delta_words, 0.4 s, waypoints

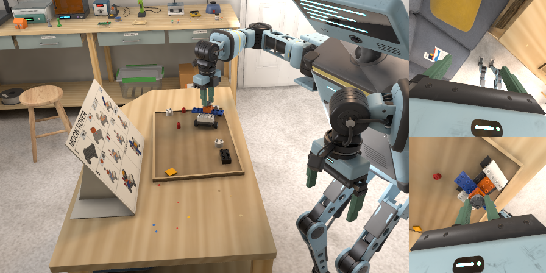R 0 698 1361, 0 100 0, 67 0 74, 31. L 258 547 613, 0 100 0, -47 0 88, 110. Camera 1628, -1 54 84, 100 2 0

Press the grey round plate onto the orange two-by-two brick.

R left 2 down 5 tipnear 1 close 10 L right 0 tipaway 0
